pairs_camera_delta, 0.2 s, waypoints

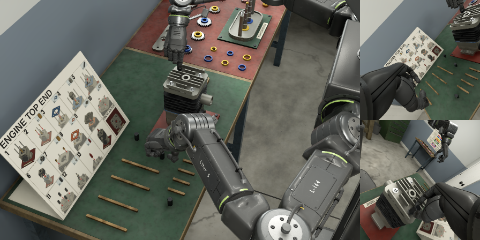R -1 -176 1414, -2 71 70, -14 70 -70, 3, tips 10 28 105, 16 48 106, 6 38 58, -8 35 52, -18 34 47. L -40 88 1128, 0 68 73, 79 45 -42, 11, tips 14 -23 91, 14 -56 92, 5 -36 62, -8 -34 55, -18 -33 50. Base. Camera 1954, 1 -68 -73

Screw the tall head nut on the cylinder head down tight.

R: position x=+0 y=+0 z=+0 grip=-3 thumb thumb_x=+6 thumb_y=+6 thumb_z=-2 index index_x=-1 index_y=-4 index_z=-2 middle middle_x=+0 middle_y=+0 middle_z=-1 ring ring_x=+0 ring_y=+0 ring_z=-1 little little_x=+0 little_y=+0 little_z=+0 | L: position x=+0 y=+0 z=+0 grip=-1 thumb thumb_x=+0 thumb_y=+0 thumb_z=+0 index index_x=+0 index_y=+0 index_z=+0 middle middle_x=+0 middle_y=+0 middle_z=-1 ring ring_x=+0 ring_y=+0 ring_z=+0 little little_x=+0 little_y=+0 little_z=+0 | base forward=+0 left=+0 turn_left=+0.0
